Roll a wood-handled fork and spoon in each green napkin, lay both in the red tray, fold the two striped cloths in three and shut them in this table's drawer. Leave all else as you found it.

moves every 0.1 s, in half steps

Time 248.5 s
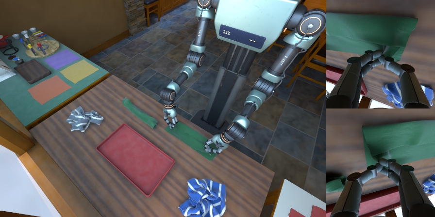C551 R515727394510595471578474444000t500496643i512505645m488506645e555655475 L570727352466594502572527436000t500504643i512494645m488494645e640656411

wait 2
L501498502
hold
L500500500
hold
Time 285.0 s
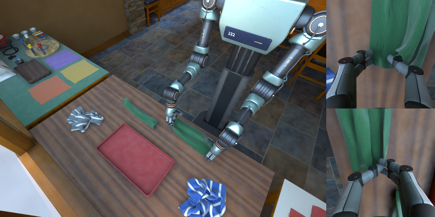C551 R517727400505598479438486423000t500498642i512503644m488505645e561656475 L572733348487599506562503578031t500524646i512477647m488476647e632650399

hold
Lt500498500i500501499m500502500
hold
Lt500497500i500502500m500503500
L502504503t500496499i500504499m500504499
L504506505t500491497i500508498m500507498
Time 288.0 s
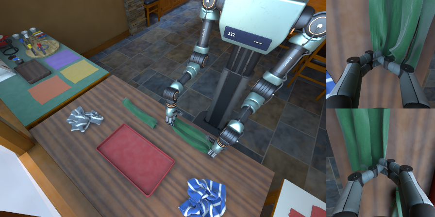C551 R517728399505598479438486423000t500498642i512503644m488505645e561656475 L575734350486599506562504578000t500500640i512496643m488497643e634652403

Li500509496m500512495
Lt500491495
L504500502t500490495i500510496
hold
hold
Lm500509496
Lt500490494i500511495
Lm500510496
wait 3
L504496502500500503500
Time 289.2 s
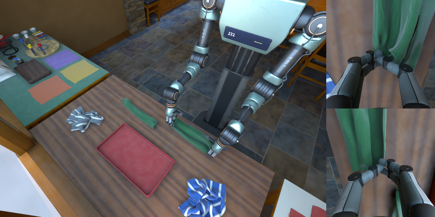C551 R517728399505598479438486423000t500498642i512503644m488505645e561656475 L575734351486599506562504578000t500499641i512497644m488498644e635652403

L505488503499502506500
L507482505497502510500t500489494
L507480505497500510500t500491495i500508496m500508496
L505482503496500508500t500497499i500504499m500503499
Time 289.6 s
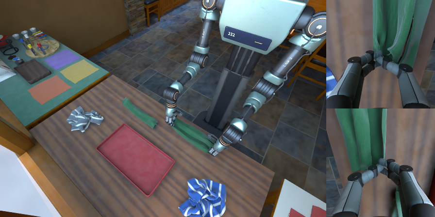C551 R517727399505598479438486422000t500498642i512503644m488505645e561656475 L576731351481598505562508578000t500499641i512497644m488499644e638654406

L504482502496500508500t500500501i500502500m500501500
L504484505496500508500t500499500
L504484505498500507500t500497499i500505498m500504499
L502488503t500494497i500507497m500506497
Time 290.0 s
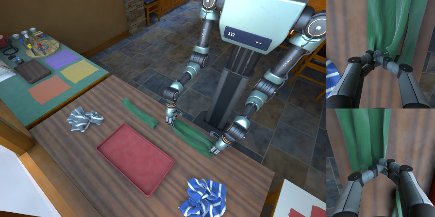C551 R517728399505598479438486422000t500498642i512503644m488505645e561656475 L576728352476597503562513577000t500500642i512496645m488498645e641655410

Lt500492496i500508496m500507496
Lt500490494i500511495m500510495
Lt500488493i500512494m500511494
Lt500488493i500512494
Lt500489494i500510495m500510495
L497498500500500497500t500498498i500503498m500502498
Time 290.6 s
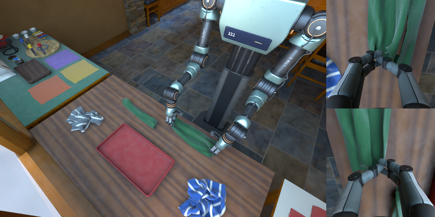C551 R517728399505598479438486422000t500498642i512503644m488505645e561656475 L576727352476597503562514577000t500499642i512497645m488499644e641655410

L495498497502500496500t500512502i500492501m500491501
L495498497502500496500t500517503i500488502m500486502
L495500497502500496500m500487503
L495500497502500496500t500513503i500490502m500489503
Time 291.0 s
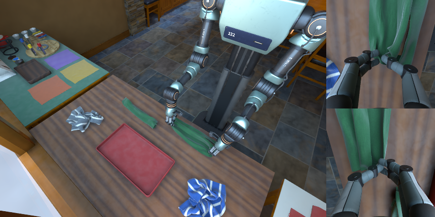C551 R517728399505598479438486422000t500498642i512503644m488505645e561656475 L575727351478598504562511578003t500510643i512490646m488490645e639654407

L495498497503500495500t500509501i500492501m500491501
L496498498503500495500m500494500
L495498497502500496500t500506501i500494500m500494500
L495500497501500494500m500496500
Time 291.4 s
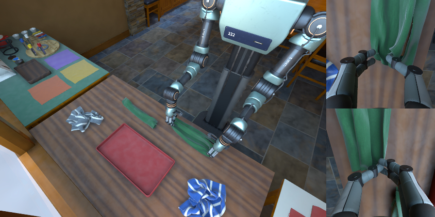C551 R517728399505598479438486422000t500498642i512503644m488505645e561656475 L574728350482598506563507578025t500522645i512480647m488480647e636653405

L495498497501500494500t500505500i500495499m500495499
L495498497502500496500t500503500
L496500498502500496500m500498500
hold
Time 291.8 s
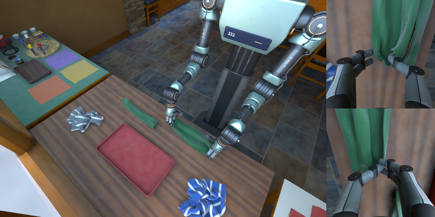C551 R517728399505598479438486422000t500498642i512503644m488505645e561656475 L573728349485599507563504578033t500526646i512476646m488475646e633651402

hold
hold
L501506502498500501500t500499500i500501500m500501500
L500514500i500499500
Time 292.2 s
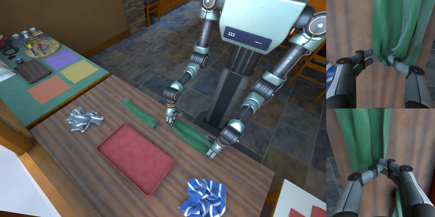C551 R517727399505598479438486422000t500498642i512503644m488505645e561656475 L572728349486599507563504578034t500526646i512475646m488475647e633651402

L502518499498500501500t500496499i500502500m500503499
L502516499496500501500t500499500m500501500
L501514502t500496499i500503500m500503499
L500510503t500499500m500501500
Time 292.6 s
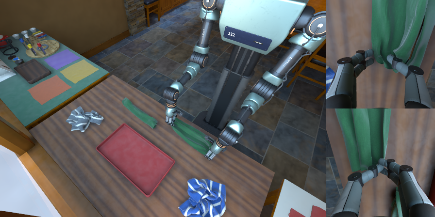C551 R517728399505598479438486422000t500498642i512503644m488505645e561656475 L572733349485599505563506578028t500523645i512477646m488478646e633651402

L501504502t500496499m500503499
Lt500499501i500502501m500502501
Lt500496499i500503499m500503499
Lt500499501i500502500m500502501
L501500502t500497499i500503499m500502499
Lt500493498i500506499m500505499
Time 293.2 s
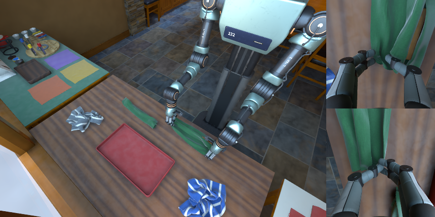C551 R517728399505598479438486422000t500498642i512503644m488505645e561656475 L572733349485599505563505578021t500519645i512481646m488481646e633651401

Lt500499500i500500501m500501500
L502500503500500503500t500495499i500503499m500504499
L502498503t500489496i500509497m500510497
Lt500482492i500515494m500515494
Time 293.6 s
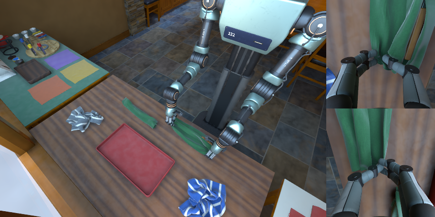C551 R517728399505598479438486422000t500498642i512503644m488505645e561656475 L572733349484599505563506578010t500513643i512485645m488486645e634651402

Lm500513495
Lt500490496i500509497m500509497
Lt500494498i500506499m500507499
L502498503t500493498
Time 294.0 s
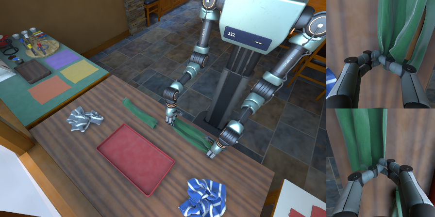C551 R517728399505598479438486422000t500498642i512503644m488505645e561656475 L572733349484599505563506578000t500504640i512492643m488493643e634651402

Lt500492497i500507498m500508498
Li500508497m500508497
Li500508497
Lt500491496m500509497
L502498503498500501500t500490495i500509496m500510496
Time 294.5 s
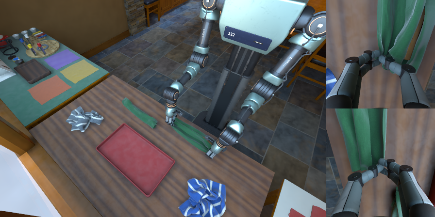C551 R517728399505598479438486422000t500498642i512503644m488505645e561656475 L573733349484599505563506578000t500504641i512493644m488493644e634651402

Lt500489495i500510496m500511496
Lt500488494i500511496m500511495
hold
Lt500487493i500511495m500512494
Li500511495
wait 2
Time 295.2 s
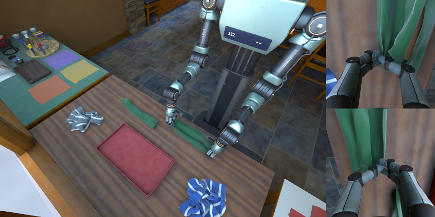C551 R517728399505598479438486422000t500498642i512503644m488505645e561656475 L573733349484599504563507578000t500504642i512494645m488493645e634652403

L503496500500500503500
L504494502499500506500
L505492503498500507500
L507488505498500507500
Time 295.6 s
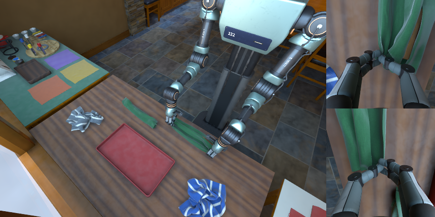C551 R517728399505598479438486422000t500498642i512503644m488505645e561656475 L573732349481598504562509578000t500504642i512494645m488493645e636653404

L509484505499500506500
L509480505499500506500
L511478507499500506500
L511478507499500506500
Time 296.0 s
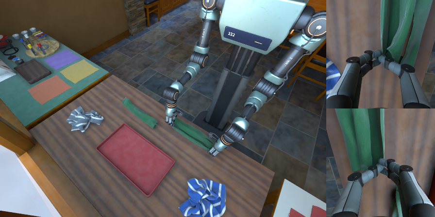C551 R517728399505598479438486422000t500498642i512503644m488505645e561656475 L575729350477597503562513577000t500504642i512494645m488493645e639654407

L508486507
L502494503498500501500
L501498502
hold
hold
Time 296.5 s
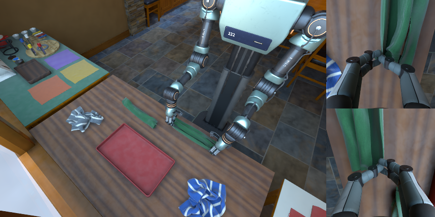C551 R517728399505598479438486422000t500498642i512503644m488505645e561656475 L575727351475597502562514577000t500504642i512494645m488493645e641655409

R504492505497500502500 L505494503500500503500
R505488509494500502500 L509490505497500505500
R506488511492500503500 L512488509495502507500
R506488511492500503500 L510490510495502507500
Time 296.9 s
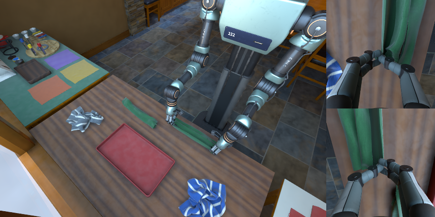C551 R518726400504597475439483423000t500498642i512503644m488505645e563657478 L576726352472596501562517577000t500504642i512494645m488494645e643656411

R506490511492500503500 L511492507496500508500
R506492511493500501500 L511492507496500508500
R506492511491498502500 L511492507495500507500
R506494511492498503500i500498499 L512494509497500505500
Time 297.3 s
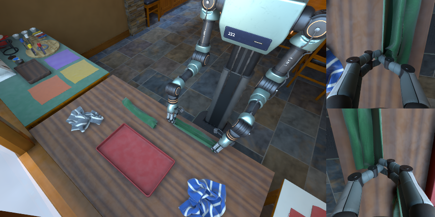C551 R519724402502595470439478424000t500498642i512503644m488505645e565658482 L578725353468595498561523576000t500504642i512494645m488494645e647657415

R507496512491500505500 L511494511495500507500m500512495
R510498513492500506500 L513496513492500509500
R510498515491500507500t500504499i500497499m500494498 L513496513492502509500
R510498515491500507500t500503499i500498499m500495498 L514496512491502507500
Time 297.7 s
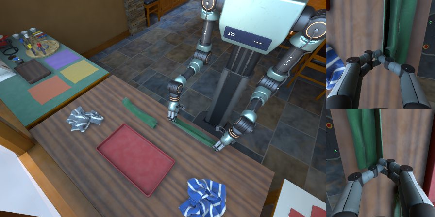C551 R520724404499593464440471425000t500498642i512503644m488505645e569659487 L580724355462592494560529575000t500504642i512494645m488494645e652658420

R510498515489500506500t500504498i500497499m500494498 L514496512491500507500i500511495m500512494
R510498513489500506500t500507497i500495498m500492497 L513498513492500509500t500487493
R510498515489500509500t500509496i500493497m500490496 L513498513490500510500
R510500515491500507500t500511494i500492496m500489494 L513498513492500509500
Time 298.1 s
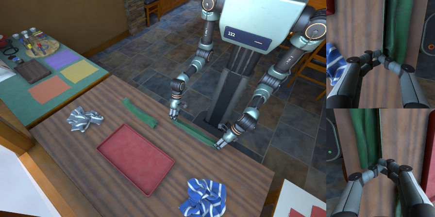C551 R522724407495590458442462428000t500498643i512502644m488505646e574659494 L582723357457589488558538572000t500504642i512494645m488494645e656659426

R511500514491500507500t500513492i500490495m500487493 L513500513491500507500
R510500513492500506500t500515491i500489494m500485492 L513500513492500506500
R508500514492500506500 L511500511492500506500
R508502514492500506500 L511500511492500506500
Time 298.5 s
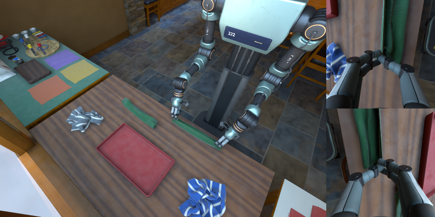C551 R524724409491588453444456430000t500499643i512501644m488505646e578658499 L584724360453587484556544570000t500504642i512494645m488494645e660658431

R508504514492500506500 L511502511492500506500
R510506513492500506500 L511504511492500506500
R510506513492500506500 L511504511492500506500
R507506512492500506500 L510504510492500506500
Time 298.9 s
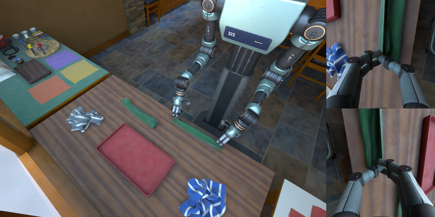C551 R526725411487584447446450433000t500499643i512501644m488505646e581657503 L586724362449583478554551567000t500503642i512494645m488494645e664658435

R505502509 L508502507
hold
hold
hold
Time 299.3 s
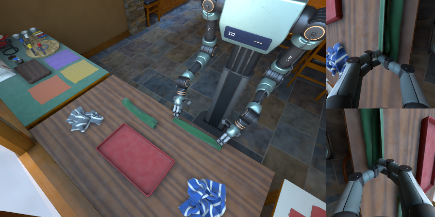C551 R526726412486583445447447434000t500499643i512501644m488505646e582657504 L587725363447582477553553566000t500503642i512494645m488494645e665657437

R504502505495500504500 L505502503495500504500
R507504509491500507500 L509504508491500507500
R510506513487500510500 L511506511487500510500
R507504512489502511500 L510504513487500510500
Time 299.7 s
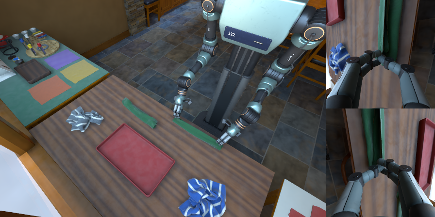C551 R527727413483579441449442437000t500499643i512501644m488505646e584656507 L588725364444578472551558563000t500503642i512494645m488494645e667656440

R507504512490502510500 L509506511489500509500
R507504509489500509500 L507506509489500509500
R507506509489500509500 L509506508489500509500
R506506508487500510500 L509506508487500510500
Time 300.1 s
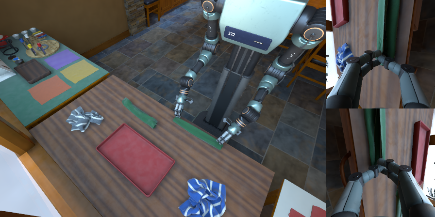C551 R529728415477573435453434442000t500499643i512501644m488505646e587655511 L589727365439572467547566558000t500503642i512494645m488494645e670655443

R507504509487500510500 L508504507489500509500
R507506509489500509500 L506506508489500509500
R506506508489500509500 L506508508489500509500i500512495
R505506506491500507500 L506508508489500509500m500508497
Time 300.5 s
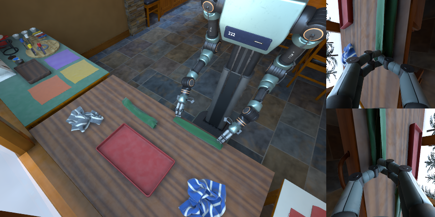C551 R530728416473567430457427446000t500499643i512501644m488505646e589654513 L590728367436566462543573554000t500502642i512493645m488499643e672654445

R505506506489500509500 L505506506489500509500t500488493
R505506506491500507500 L505506506491500507500
R502504506494500505500 Lt500487493i500513494
L504502502
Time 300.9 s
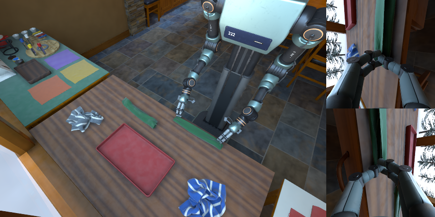C551 R531730417470560426461421452000t500499643i512501644m488505646e590653514 L591729368432560457539578548000t500503642i512493645m488499643e673654446

hold
Lm500508496
Lt500487493
Rt500513492i500490495 L500498500498500501500
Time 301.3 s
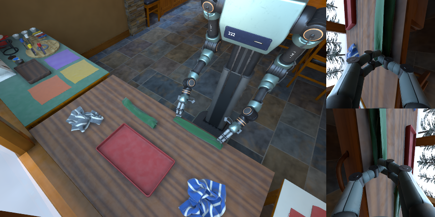C551 R531730417470560426462421452000t500499642i512501644m488505646e590653514 L591729368432560457539579548000t500502642i512493645m488499643e673654446

R501498502t500508495i500494497m500490495 Lt500492496i500510496m500504498
R501496502t500498500i500503500m500498498 L501498502t500503500i500501499m500495501
Rt500488503i500511502m500507500 Lt500511503i500495501m500489503
R501494502i500508502m500506501 L502496503t500512503i500494501
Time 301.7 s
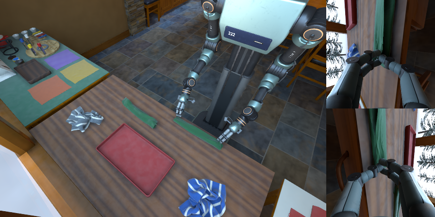C551 R531729417470560426462421452000t500494643i512506645m488506645e590653515 L591729368432559457539579548000t500508643i512491646m488493645e674654447

Rt500486503i500512502m500511502 L502496503t500515503i500491501m500489502
R504494502t500494501i500506501m500506501 L502496503t500507502i500494501
R505494503t500494500i500506500m500506500 L504496505i500496500m500495500
R506494508t500496500i500504500m500504500 L506494508t500501500i500497500m500496500
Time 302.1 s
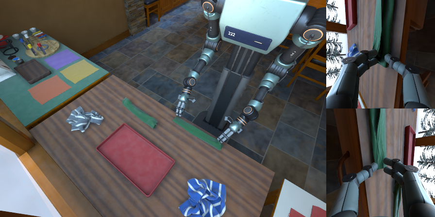C551 R531728418470560426462421452014t500484645i512515646m488515646e591653515 L592728369432559457539579548016t500517646i512484646m488485646e674653447

R509494511 L510494513i500498500
R511494514t500498500i500503500m500503500 L512496516t500502499i500498500m500497500
R512496516 L512496516
R512494516t500498500i500502500m500502500 L511494514t500502500i500498500
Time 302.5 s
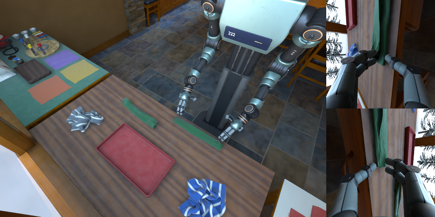C551 R533727421470560426462421452019t500481645i512518646m488518647e593652517 L594727372432559457538579548020t500519645i512482646m488482646e676652450

R510494513 L510494513
R509492508502500499500t500496500i500503500m500503500 L506492508502500499500t500503500i500497500m500497500
R506488501507500492500t500497500 L501488504511500494500
R502482496515498486500t500496500i500504500m500504500 L500484500519502488500t500504500i500496500m500495500
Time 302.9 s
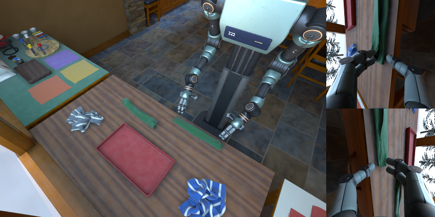C551 R535726422472563428459424449026t500478645i512520646m488521647e594650519 L595726373433563460541576551025t500522645i512480647m488480646e677651452

R501480494519498482500i500504500 L500480497520502484500t500503500
R501476494521498481500t500496500i500505500m500505500 L502476493522500483500t500504500i500495500m500496500
R502472493521498481500 L503472495522500483500t500504500m500497500
R504470492519498482500 L503472495520500484500
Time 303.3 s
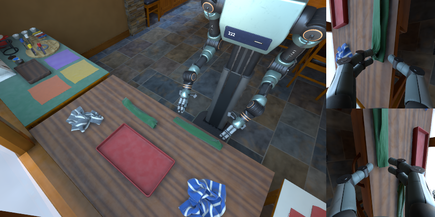C551 R536721421482576438451438438034t500474645i512525646m488525647e593651517 L596721373442576471549561561034t500526645i512475647m488475646e676652450

R503480495513498487500 L502482499513500490500
R500492497t500499500 L500492500m500499500
hold
hold
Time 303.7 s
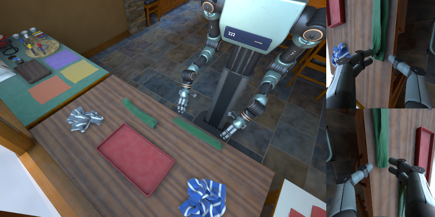C551 R536719420486579441449443436036t500473645i512526646m488526647e592652515 L596720372444579474551558564036t500527645i512474647m488474646e675653449

R498500494508500494500t500497500i500503500m500503500 L495500494508500494500t500502500i500497500m500497500
R495502484516500488500t500496500i500505500m500504500 L492502486516500485500t500504500i500495500m500495500
R489502476520500484500t500496500m500505500 L487502480520500480500t500504500
R490502477523500484500t500496500i500504500m500504500 L486502483520500480500t500504500i500496500m500496500
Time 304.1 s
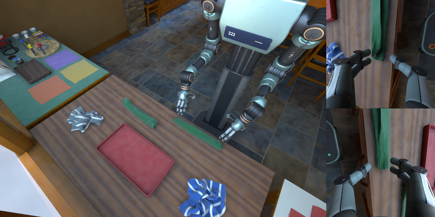C551 R535720417493586450444455430044t500469645i512530647m488530647e589655509 L594720370452586483556545569044t500531645i512470647m488470646e670655444

R491502479523500484500t500496500i500504500m500504500 L486502483518498481500t500504500i500496500m500496500
R492502481520502484500t500496500i500504500m500504500 L489502486518498481500t500504500i500496500m500496500
R492502481520502484500t500495500i500505500m500505500 L490500485518500481500t500505500i500495500m500495500
R492500481520500484500 L490500485521500481500
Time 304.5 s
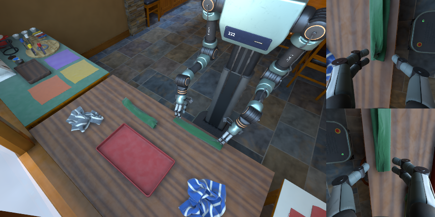C551 R533721413503593464440473425053t500464645i512535646m488535647e582658498 L592721367465593494561527575053t500536645i512465647m488465646e662658434

R492500481522500483500t500495500i500505500m500505500 L489502483521500481500t500505500i500495500m500495500
R492502481522500483500 L488502481518498481500
R491502479520500484500t500495500i500505500m500505500 L489502483518498481500t500505500i500495500m500495500
R494500482519500485500 L489500486516500482500
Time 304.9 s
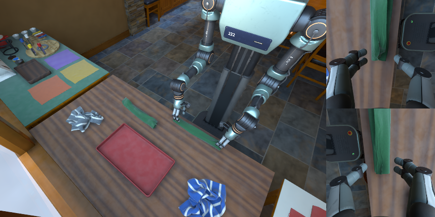C551 R531722409514597478438491422063t500459645i512539647m488539647e573658486 L590722363478597507562509578063t500540645i512461647m488461646e653658423

R497498490514500492500 L494500492511500489500
L499498498
hold
hold
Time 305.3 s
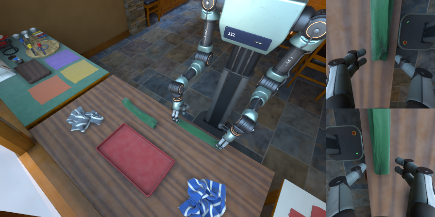C551 R531722409516597482437497422066t500458645i512541646m488541647e570658482 L589722363481598511563504578066t500542645i512459647m488459646e650658418

hold
hold
L499500498
hold
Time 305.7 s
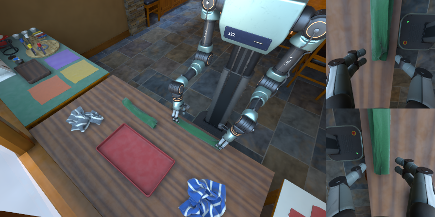C551 R531722408516597482437496422066t500458645i512541646m488541647e570658482 L589722362481598511563504578066t500542645i512459647m488459646e650658418

L500498500
hold
hold
R502510499t500501500i500499500 L500508500t500499500i500501500m500501500
